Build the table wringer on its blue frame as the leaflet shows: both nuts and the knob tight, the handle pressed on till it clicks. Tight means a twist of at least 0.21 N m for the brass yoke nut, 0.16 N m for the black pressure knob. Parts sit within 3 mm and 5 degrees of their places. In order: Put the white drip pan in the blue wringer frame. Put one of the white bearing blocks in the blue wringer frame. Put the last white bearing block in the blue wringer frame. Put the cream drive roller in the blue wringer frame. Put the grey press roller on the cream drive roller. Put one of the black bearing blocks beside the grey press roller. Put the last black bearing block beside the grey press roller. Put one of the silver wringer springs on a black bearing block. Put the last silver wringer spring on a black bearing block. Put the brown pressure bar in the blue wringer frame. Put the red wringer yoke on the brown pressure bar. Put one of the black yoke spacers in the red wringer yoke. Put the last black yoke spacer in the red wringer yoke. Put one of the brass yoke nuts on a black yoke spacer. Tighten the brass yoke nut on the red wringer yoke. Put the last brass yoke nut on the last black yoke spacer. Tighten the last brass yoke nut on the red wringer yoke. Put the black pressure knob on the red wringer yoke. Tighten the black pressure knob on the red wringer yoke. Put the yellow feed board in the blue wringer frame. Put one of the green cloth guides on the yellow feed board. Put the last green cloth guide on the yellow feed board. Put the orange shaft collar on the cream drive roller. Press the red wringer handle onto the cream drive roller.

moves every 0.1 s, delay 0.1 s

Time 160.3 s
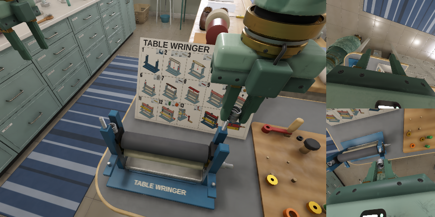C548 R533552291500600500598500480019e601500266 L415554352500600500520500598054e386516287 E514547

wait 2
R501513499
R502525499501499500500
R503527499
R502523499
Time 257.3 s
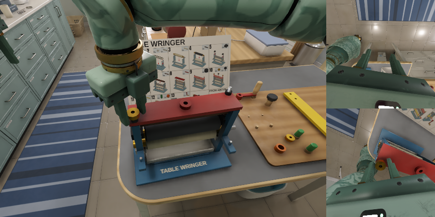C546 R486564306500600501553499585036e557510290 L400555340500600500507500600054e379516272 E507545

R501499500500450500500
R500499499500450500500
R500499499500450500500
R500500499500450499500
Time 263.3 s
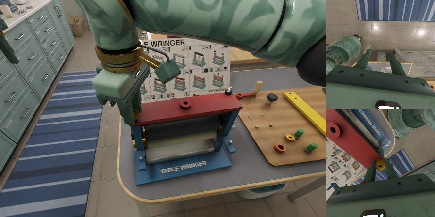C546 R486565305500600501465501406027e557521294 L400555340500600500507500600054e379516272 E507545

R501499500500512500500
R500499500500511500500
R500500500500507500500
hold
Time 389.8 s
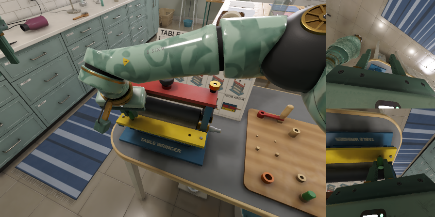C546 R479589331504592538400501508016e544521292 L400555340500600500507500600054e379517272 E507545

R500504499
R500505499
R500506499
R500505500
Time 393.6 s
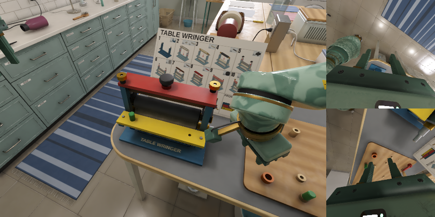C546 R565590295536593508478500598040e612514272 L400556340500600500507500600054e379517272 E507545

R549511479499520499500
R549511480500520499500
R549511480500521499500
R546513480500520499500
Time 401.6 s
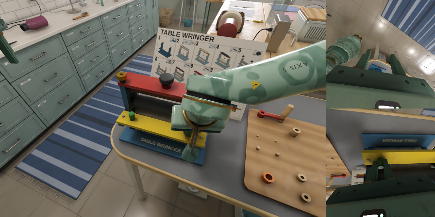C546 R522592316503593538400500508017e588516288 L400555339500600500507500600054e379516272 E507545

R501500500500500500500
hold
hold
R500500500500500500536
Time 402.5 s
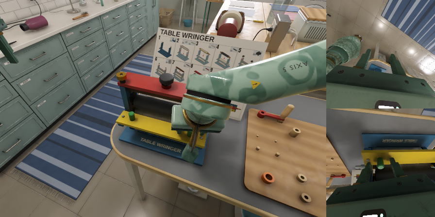C546 R522592316503593538400500508053e588516288 L400555339500600500507500600054e379516272 E507545

R500476493
R507472490496503500500
R518476486492508500500
R532490485488512502500
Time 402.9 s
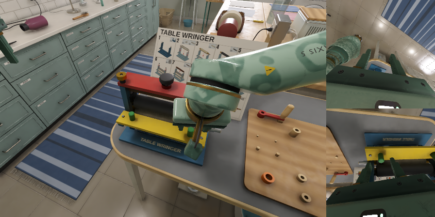C546 R525582313504594534401500511053e592510284 L400555339500600500507500600054e379516272 E507545

R543504485485514503500
R548512484484515503500
R548514484484516504500
R547514484484516505500
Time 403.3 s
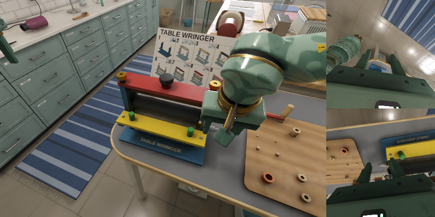C546 R543584306504599512405500532053e610515275 L400555339500600500507500600054e379516272 E507545

R547514484484516506500
R547514484485515507500
R546515485486515508500
R544518486486516509500
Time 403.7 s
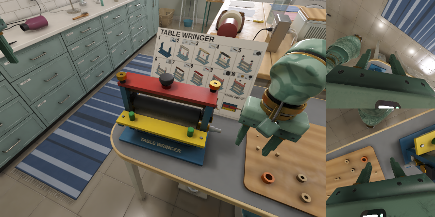C546 R563590299493599489415500553053e626524260 L400555339500600500507500600054e379516272 E507545

R540522487487516509500
R532528489488514509500
R522532492489513509500
R512531495492511508500
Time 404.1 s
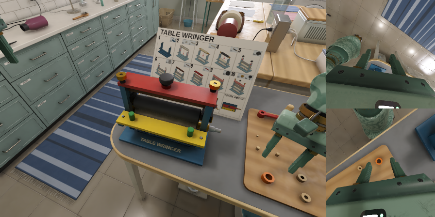C546 R579601295473593474430500571053e633534250 L400555339500600500507500600054e379516272 E507545

R504525497495509506500
R501514498497505503500
hold
hold
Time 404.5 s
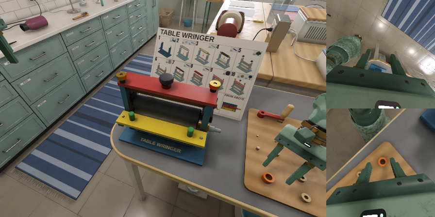C546 R581610294463588470438501578053e634538250 L400555339500600500507500600054e379516272 E507545

hold
hold
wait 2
R497508499
R495516499
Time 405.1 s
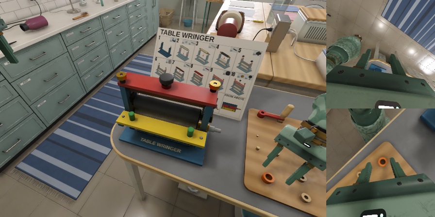C546 R581612294464588470438500578053e634538250 L400555339500600500507500600054e379516272 E507545

R496517500
R497515500
R498512499
R500508499
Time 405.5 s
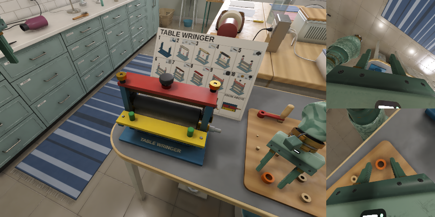C546 R579619294464588470438501578053e633541252 L400555339500600500507500600054e379516272 E507545

R500504499
hold
hold
R500500500500500501460
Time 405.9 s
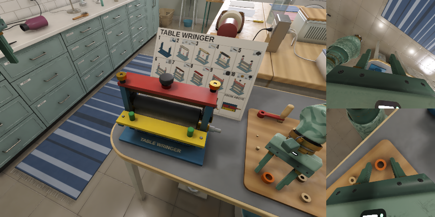C546 R579620293464588470438501578052e632542252 L400555339500600500507500600054e379516272 E507545

R500500500500500501460
R500500499500500500465
hold
hold
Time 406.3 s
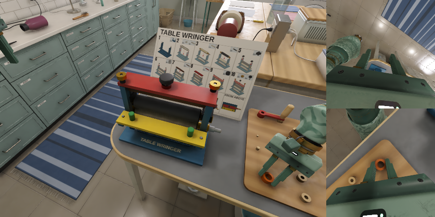C546 R579620294463588471438500578027e633542252 L400555339500600500507500600054e379516272 E507545

hold
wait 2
R500490500500502499500
R500481500499505498500
R499484501498511495500
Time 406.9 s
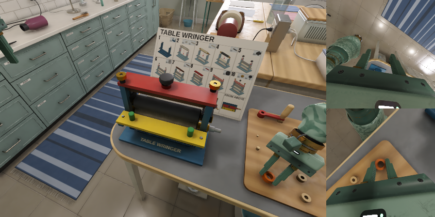C546 R579616293463589471441501581027e633540251 L400555339500600500507500600054e379516272 E507545

R498490502497518492500e502492496
R498492504495524489500e500492500
R497493505493529487500e498494504
R494493505492531488500e497495506
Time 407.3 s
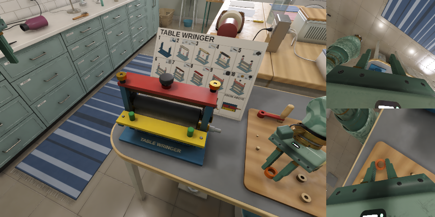C546 R578612295469592477474515595027e633537251 L400555339500600500507500600054e379516272 E507545

R493494506490532488500
R493495506488533489500
R493495507487533491500
R492495506486533493500
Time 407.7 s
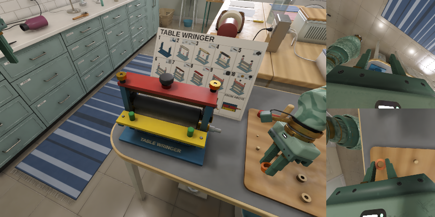C546 R575610298472593475526533591027e631536256 L400555339500600500507500600054e379516272 E507545

R491496505486533495500
R490496506485532497500
R489496507484533499500
R489496507484533501500
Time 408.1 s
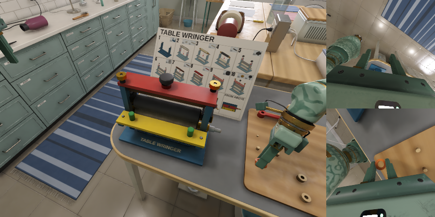C546 R571608301462587470567549556027e629538259 L400555339500600500507500600054e379516272 E507545

R489496507485533503500e500505500
R488496508486533505500
R488495509487533507500
R488495509487533509500
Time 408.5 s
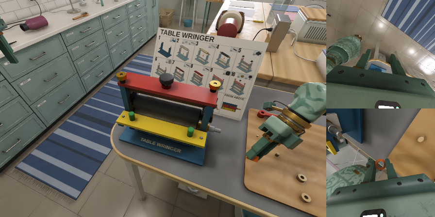C546 R566606305441577475579562505027e630541257 L400555339500600500507500600054e379516272 E507545

R488495510488533510500
R489496511490533512500
R489495512492533513500
R489494512493533514500
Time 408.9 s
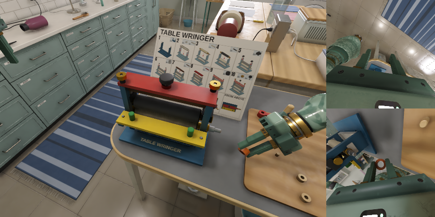C546 R560604310422562498557571458027e633547249 L400555339500600500507500600054e379516272 E507545

R490494513495533516500
R491494513498534516500
R492494513499533515500
R494494512501529514500
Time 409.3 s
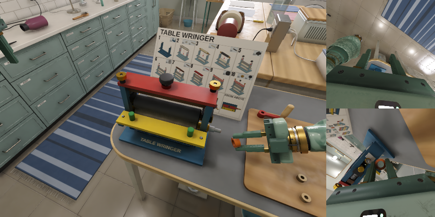C546 R556602316418544536512575435027e637551239 L400555339500600500507500600054e379516272 E507545

R495495510502525512500
R495496508503520509500
R496497507503514506500
R497498504502508503500
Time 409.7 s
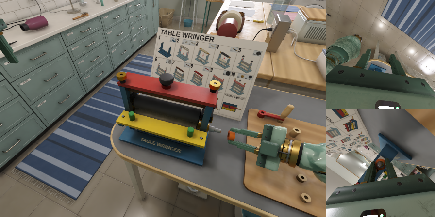C546 R554601321427531561481576439027e637558234 L400555339500600500507500600054e379516272 E507545

hold
hold
hold
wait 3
R494498500
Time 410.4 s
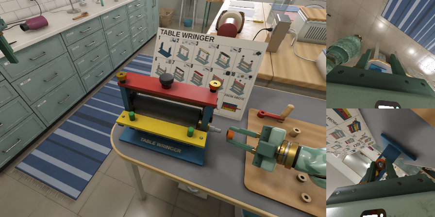C546 R554600321428530563479577440027e636559233 L400555339500600500507500600054e379516272 E507545

R488496500
R486496502
R487498503
R489500503
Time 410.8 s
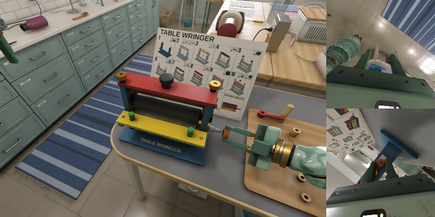C546 R549599322428530563479577440027e635559238 L400555339500600500507500600054e379516272 E507545

R493500503
R496499501
R499499500
hold
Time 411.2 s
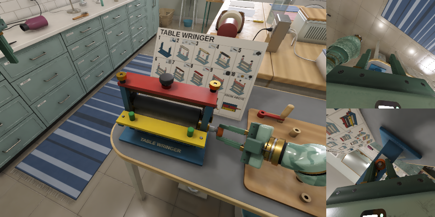C546 R546599323428530563479577440027e635559240 L400555339500600500507500600054e379516272 E507545

hold
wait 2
R501500501500499501500
R500500502500498501500
R497499502
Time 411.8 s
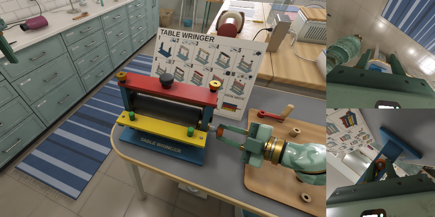C546 R546600323427529562479577439027e634560240 L400555339500600500507500600054e379516272 E507545

R495499502
R495499501
R495499501
R495499501
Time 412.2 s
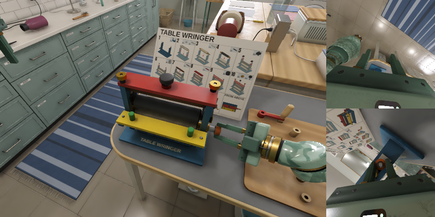C546 R544599324427529562479577439027e634560243 L400555339500600500507500600054e379516272 E507545

R496500501
R496500501
R495499501
R495499501
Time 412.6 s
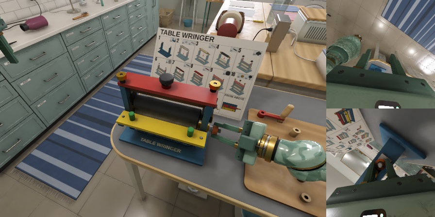C546 R542599325427529562479577439027e633560244 L400555339500600500507500600054e379516272 E507545

R495500501
R495499501
R496499501
R495500501
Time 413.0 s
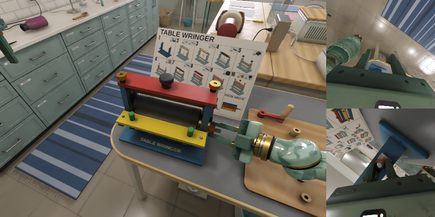C546 R540599325427529562479577439027e632560246 L400555339500600500507500600054e379516272 E507545

R495500501
hold
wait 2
R499500500500500500500
hold
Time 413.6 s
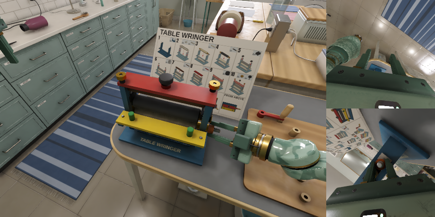C546 R540599325428529562479577439027e632560247 L400555339500600500507500600054e379516272 E507545

hold
hold
R500500500
hold
hold
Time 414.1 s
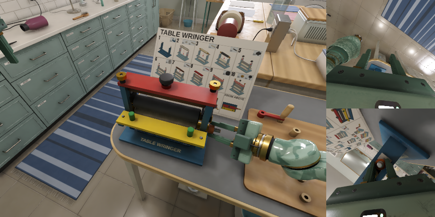C546 R540599325428529562479577439027e632560246 L400555339500600500507500600054e379516272 E507545

hold
R500499500500500500517
hold
R500500499
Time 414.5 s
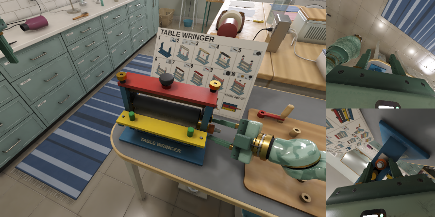C546 R540599326428530562479577439044e632560246 L400555339500600500507500600054e379516272 E507545

R507498494
R519495487
R524492485498501498500
R522489488496503495500
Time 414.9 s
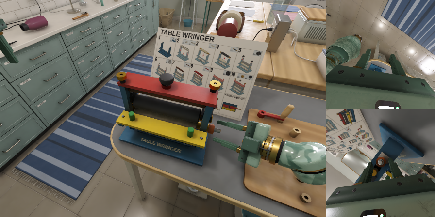C546 R547598321429531563480576439044e636556240 L400555339500600500507500600054e379516272 E507545

R519488491494504494500
R519491498493504493500
R520494506492505493500e499460508
R520496511492505492500e496462511
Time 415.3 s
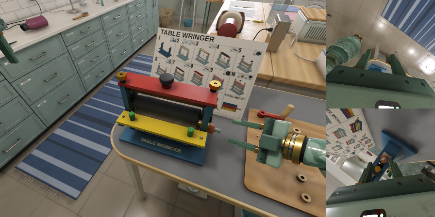C546 R556593320436544563482572432044e637538240 L400555339500600500507500600054e379516272 E507545

R520497512491505491500e493459514
R520497512492505492500e492468511
R519499511493505493500e495481505
R517501509494504494500e497488503
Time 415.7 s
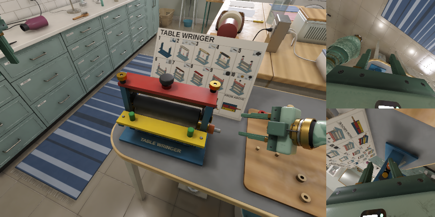C546 R564593325447558562484565426044e635526244 L400555340500600500507500600054e379517272 E507545

R516501509494504494500e496491505
R516500509493504494500e496491505
R516500508493504494500e496490505
R527501513490506492500e494490508
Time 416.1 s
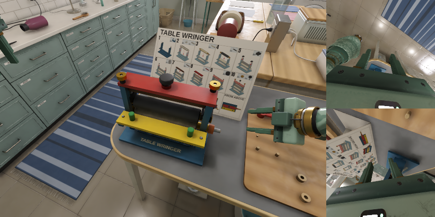C546 R571593329456568559485559421044e633522246 L400555340500600500507500600054e379516272 E507545

R541502521484510489500e492490513
R547502524480511487500e490496520
R548501524479512487500e488503526
R548500523478512488500e484505532
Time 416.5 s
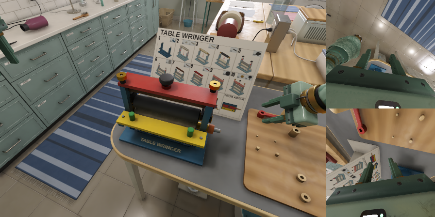C546 R591594339478588542481538410044e629520254 L400555340500600500507500600054e379517272 E507545

R548500523478512489500e479508537 Le500500500
R546499522479512490500e475514540
R543499520479512491500e468519543
R535499516483510493500e467521540
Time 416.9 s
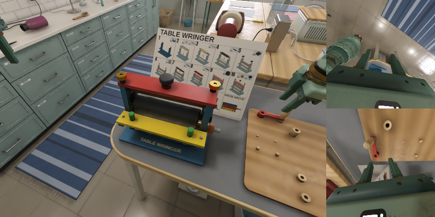C546 R611593349495599512468510406044e618526271 L400555340500600500507500600054e379517272 E507545

R526499512487507495500e465520536
R516500506492505496500e474514525
R506500502e490507509
R502500500500501499500e498502502
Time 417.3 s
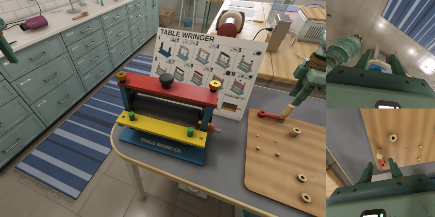C546 R618593352499600500462499407044e608532281 L400555339500600500507500600054e379516272 E507545

R502500499
hold
hold
hold
R502509499
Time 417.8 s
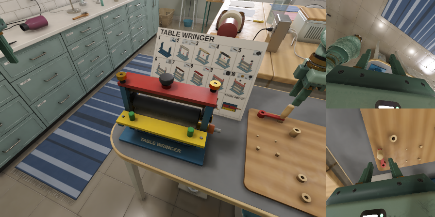C546 R618593352500600500462500408044e608532281 L400555339500600500507500600054e379516272 E507545

R503519500
R502524500
R500524499500500499500
R501520499
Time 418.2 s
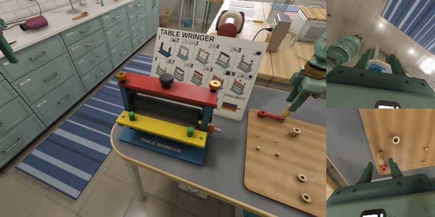C546 R619603352500600499462499408044e607537281 L400555339500600500507500600054e379516272 E507545

R500515500
R500512500
R500509500
R500505499
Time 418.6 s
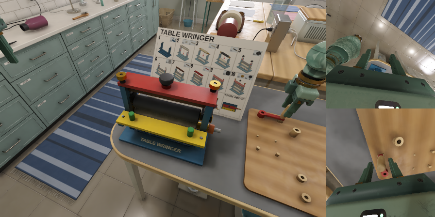C546 R619609352501600499462500408044e606541282 L400555339500600500507500600054e379516272 E507545

hold
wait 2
R500499500
R500499500501500500460
R500499499501500500460
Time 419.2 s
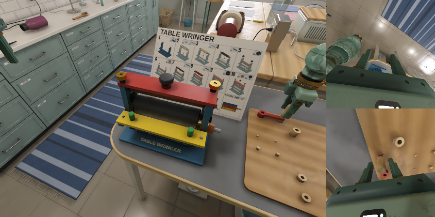C546 R619609352501600500462500408044e607541282 L400555339500600500507500600054e379516272 E507545

R500499499500500500468
hold
hold
hold
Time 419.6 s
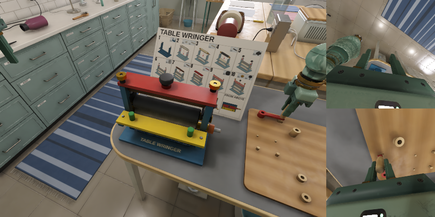C546 R619609352501600500462500408021e607541282 L400555339500600500507500600054e379516272 E507545

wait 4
R500499500
hold
R499499500
hold
hold
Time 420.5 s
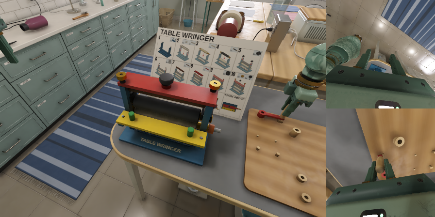C546 R619609352501600500462500408021e607541282 L400555339500600500507500600054e379516272 E507545

R500492500500497500500
R500485500500493500500
R500485499500486500500
R498489499500479500500
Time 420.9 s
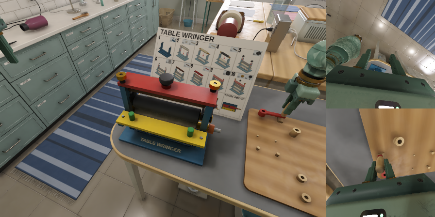C546 R619605352501600500469500405021e607539281 L400555339500600500507500600054e379516272 E507545

R496490500500474500500
R492491501499470501500e499494499
R491496500499471501500e498497501
R490501500500475501500e500501500
